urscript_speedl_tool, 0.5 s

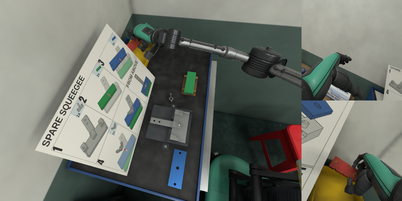R -111 505 579, -42 83 36, -63 -55 54, 20, tips 17 22 107, 18 69 108, 6 45 63, -10 43 56, -22 42 51. L -45 358 -206, -63 36 69, 77 42 48, 96, tips 15 12 123, 21 -106 124, 4 -106 125, -13 -107 122, -28 -104 102. Camera 591, -7 88 48, 100 8 0

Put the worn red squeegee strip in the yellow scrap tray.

speedl(in_tool([-0.002, -0.052, 0.070, 0.46, 0.07, -0.17]), a=5) # right
rq_move(243) # right
set_thumb([0.000, 0.000, 0.000]) # right
set_index([0.000, 0.000, 0.000]) # right
set_middle([0.000, 0.000, 0.000]) # right
set_ring([0.000, 0.000, 0.000]) # right
set_little([0.000, 0.000, 0.000]) # right
speedl(in_tool([0.000, 0.000, 0.000, 0.00, 0.00, 0.00]), a=5) # left
rq_move(0) # left
set_thumb([0.000, 0.000, 0.000]) # left
set_index([0.000, 0.000, 0.000]) # left
set_middle([0.000, 0.000, 0.000]) # left
set_ring([0.000, 0.000, 0.000]) # left
set_little([0.000, 0.000, 0.000]) # left
